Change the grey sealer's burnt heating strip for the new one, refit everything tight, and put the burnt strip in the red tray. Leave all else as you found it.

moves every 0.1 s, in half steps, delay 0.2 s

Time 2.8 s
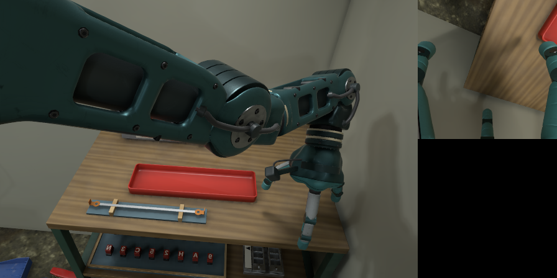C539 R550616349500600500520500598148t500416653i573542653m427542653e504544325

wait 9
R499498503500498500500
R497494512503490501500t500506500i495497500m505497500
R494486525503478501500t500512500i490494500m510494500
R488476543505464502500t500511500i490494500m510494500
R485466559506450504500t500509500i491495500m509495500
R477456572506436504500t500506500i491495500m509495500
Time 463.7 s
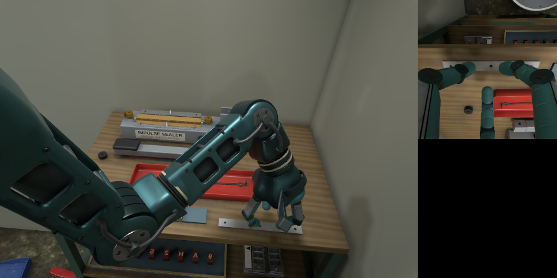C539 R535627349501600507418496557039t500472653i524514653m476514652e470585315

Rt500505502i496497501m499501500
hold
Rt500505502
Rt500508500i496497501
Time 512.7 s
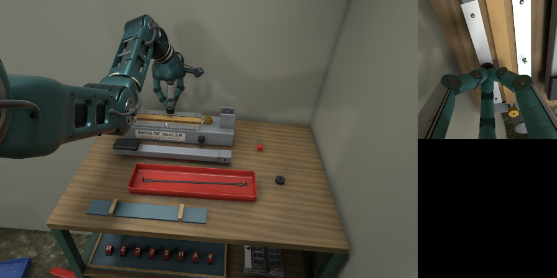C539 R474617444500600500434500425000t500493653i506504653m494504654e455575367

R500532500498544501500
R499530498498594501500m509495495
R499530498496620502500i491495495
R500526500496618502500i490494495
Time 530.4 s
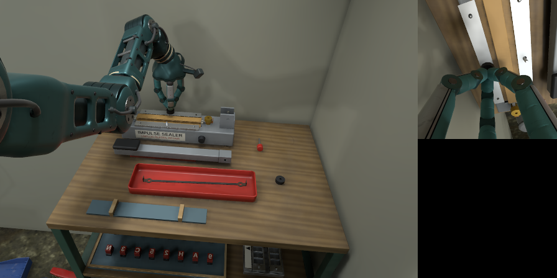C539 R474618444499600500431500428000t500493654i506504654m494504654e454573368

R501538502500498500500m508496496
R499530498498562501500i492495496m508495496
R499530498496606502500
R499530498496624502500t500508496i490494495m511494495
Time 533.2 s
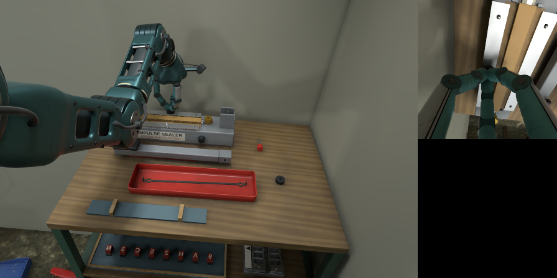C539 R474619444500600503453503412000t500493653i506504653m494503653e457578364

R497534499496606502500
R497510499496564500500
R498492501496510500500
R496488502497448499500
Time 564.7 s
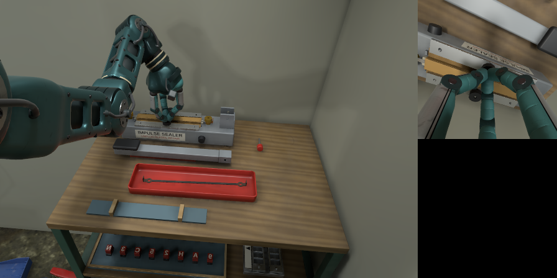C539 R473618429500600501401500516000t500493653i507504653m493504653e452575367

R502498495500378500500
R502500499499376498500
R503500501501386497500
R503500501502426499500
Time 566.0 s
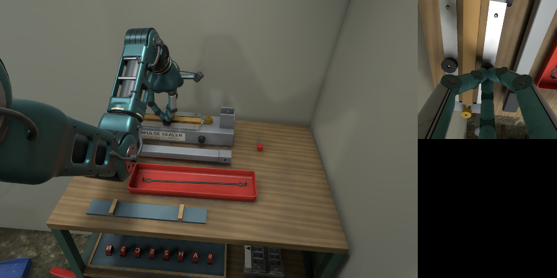C539 R473617428500600501456501410000t500493653i507504653m493504653e456589354

R499530498498574501500t500506497i493496496m507496496
R497530499495610502500t500507497i491495496m509495496
R497530499495624502500t500508497
R497528499496626502500
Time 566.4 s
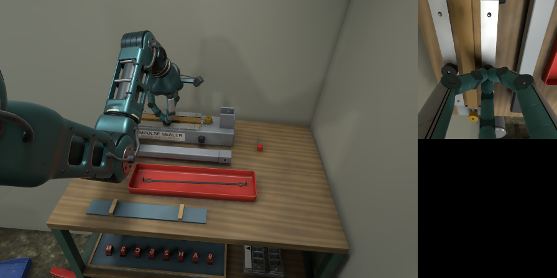C539 R473619428500600502437502422000t500493653i507504652m493504652e454588354

R498530501496626502500
R498518501496598502500m509495495
R498498501496552500500
R498490501497488499500
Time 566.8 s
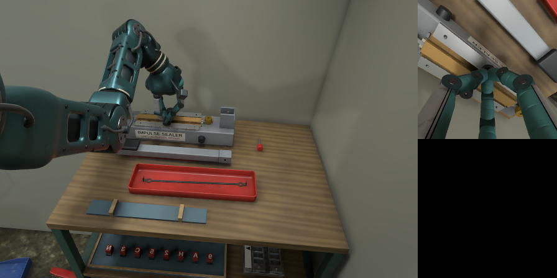C539 R473619428500600502400500500000t500494653i507504653m494504653e452578364

R498490501500428500500
R498492496500392500500
R502494495500380500500
R502498499500378500500
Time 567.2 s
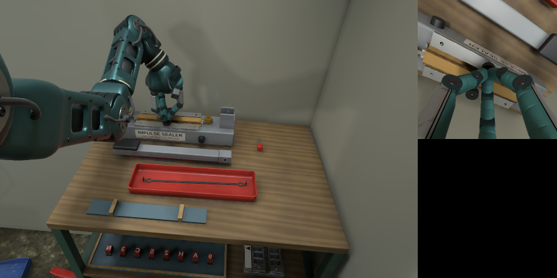C539 R472618429500600500400500498000t500493654i507504653m493504653e451578364

R503502501500376500500i490495495
R503514501502402499500
R502530499502450499500t500506497i493496497m506496497
R499534498500514500500i494496497
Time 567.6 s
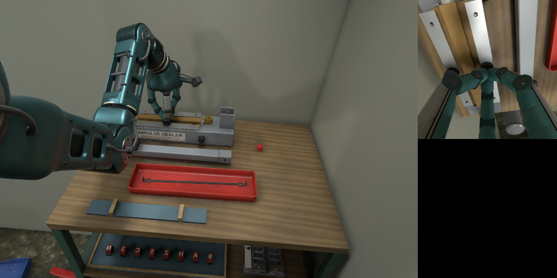C539 R472617428500600500437500422000t500493654i507504653m493504653e454588355

R498530496498574501500t500507497i492496496m508495496
R499530498495610502500t500508496i491495495m509495495
R497530499495624502500
R497530499496628502500
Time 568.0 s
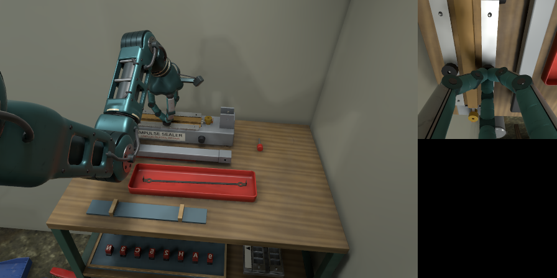C539 R473619428500600503437502422000t500493653i506504653m493504653e454588354

R497530499496628502500
R498518501496600502500
R498500501496552500500
R498490501497490499500
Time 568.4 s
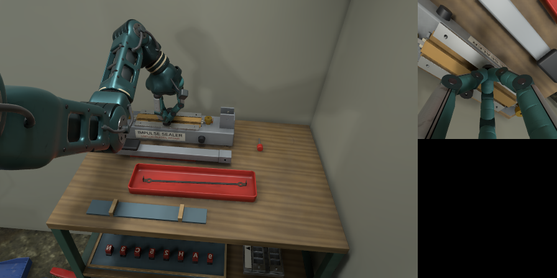C539 R473619428500600502400500499000t500493653i506504653m494504653e452578364

R497490499499430498500
R498492496500392500500
R500494496500380500500
R503498497499378498500
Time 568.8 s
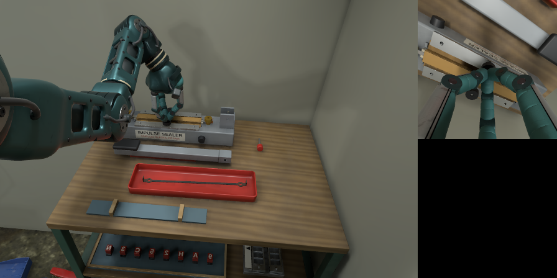C539 R473618429500600500400500498000t500493653i507504653m493504653e451578364

R502502499499376498500
R503514501502404499500
R503530501502452499500
R501534497500512500500t500506498i493496497m506496497
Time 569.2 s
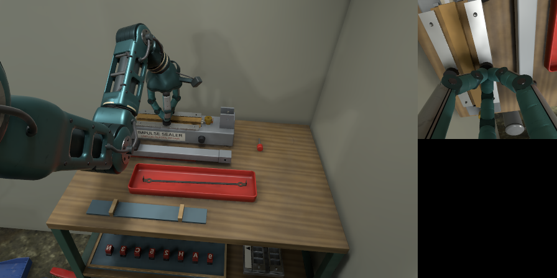C539 R472617428500600499438500422000t500493653i507504653m493504653e454588355

R498530496499572503500t500507497i492495496m508495496
R499530498495610504500t500508496i491495495m509495495
R497530499495624502500
R497530499495628502500
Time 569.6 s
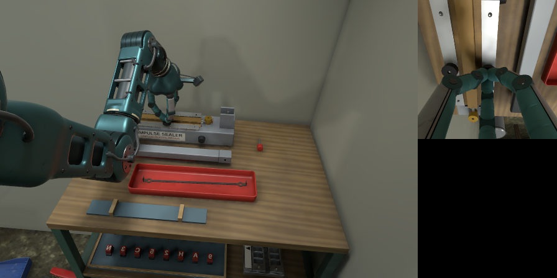C539 R473619429500600503437502422000t500493653i506504653m494504653e454589354

R497530499496628502500
R497518499496600500500
R497500499496554500500
R498490501496492500500
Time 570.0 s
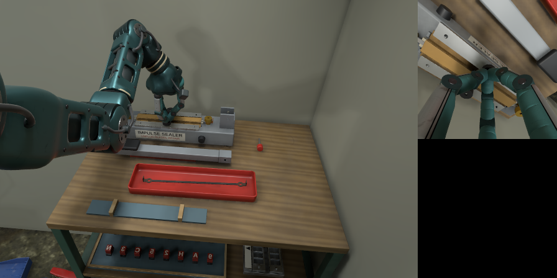C539 R473619428500600502400500498000t500494653i506504653m494504653e452578364

R498490501499430498500
R498492496500392500500
R499496494500380500500
R503498497500378500500
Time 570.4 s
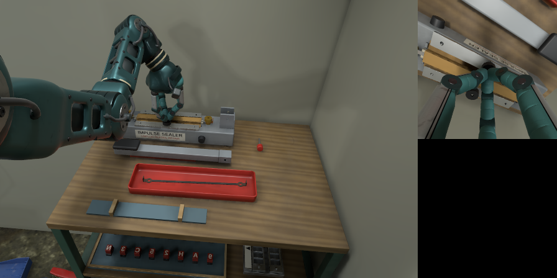C539 R473618429500600500400500498000t500493653i507504653m493504653e451578365

R502502499499376498500
R503512501501404497500
R502530499502450499500t500506498i493496497m506496497
R499534498501512502500
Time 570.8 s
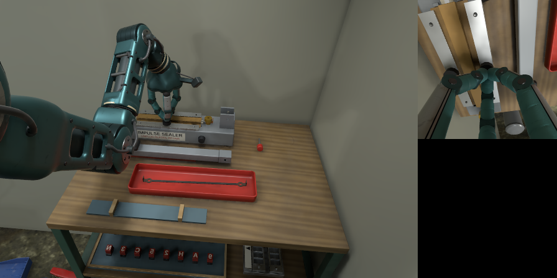C539 R472617428500600500437500422000t500493653i507504653m493504653e454588355

R498530496499574503500t500507497i492495496m508495496
R499530498495612502500t500508496i491495495m509495495
R497530499495624502500
R497530499496626502500
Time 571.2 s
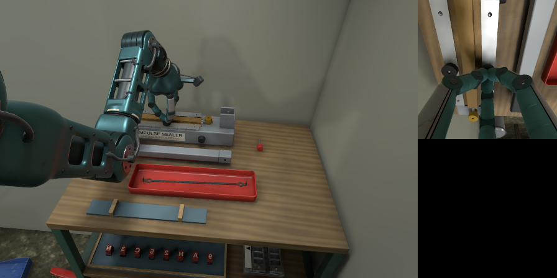C539 R473619428500600503437502422000t500493654i506504653m493504653e454588354

R497530499496626502500
R498518501496600502500
R498500501496554500500
R498490501496492500500
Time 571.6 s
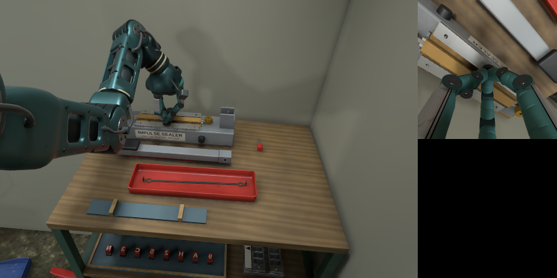C539 R473619428500600502400500498000t500494653i507504653m494504653e452579364

R497490499497430499500
R500492496500392500500
R500496496502380499500
R503498497502378499500
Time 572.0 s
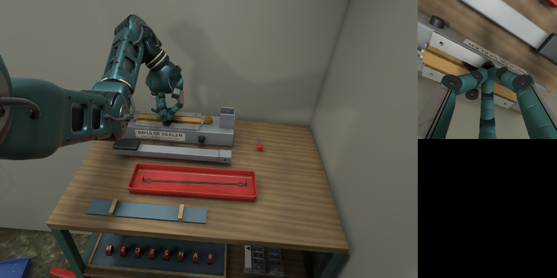C539 R473618429500600500400500498000t500493653i507504653m493504653e451578365

R502502499499378498500
R503512501499404498500
R503530501502450499500t500506497i493496497m506496497
R499534498501512502500
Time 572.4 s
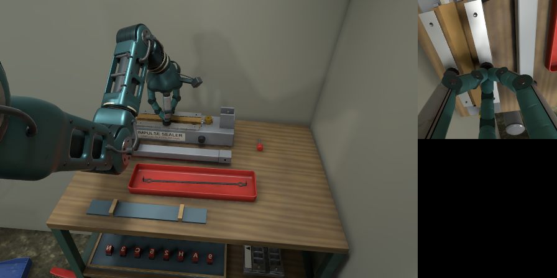C539 R473617428500600500437500422000t500493653i507504653m493504653e454588355

R498530496499572503500t500507497i492495496m508495496
R498530496495610502500t500508496i491495495m509495495
R497530499495626502500
R497530499496628502500
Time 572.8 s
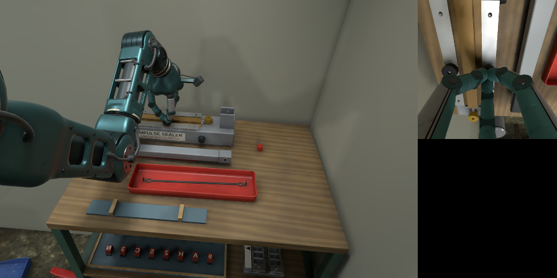C539 R473619429500600503438502422000t500493653i506504653m493504653e455588354

R497530499496628502500
R497518499496600500500
R498500501496552500500
R496490502496490500500
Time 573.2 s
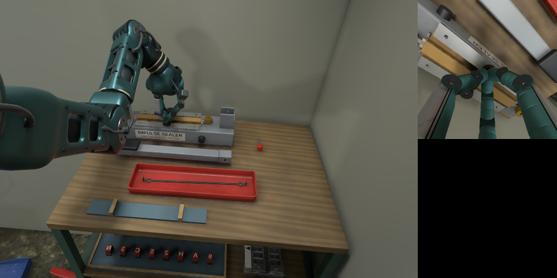C539 R473619428500600502400500499000t500493653i506504653m494504653e452578364

R497490499498430501500
R498492496500394500500
R502496495502380499500
R503498497501378497500
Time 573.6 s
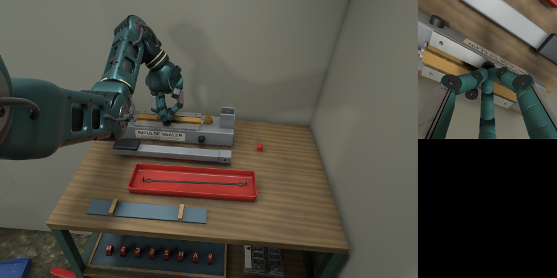C539 R472618429499600500400499498000t500493653i507504653m493504653e451578365

R502502499499376498500
R503502501500404500500
R503500501502450499500
Rt500506498i493496497m506496497
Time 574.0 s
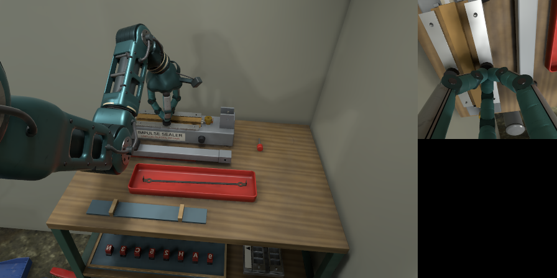C539 R472617428500600500437500422000t500493653i507504653m493504653e454588355

Ri494497497
Rm506497497
Rt500505497i495497497m505497497
Rt500504497
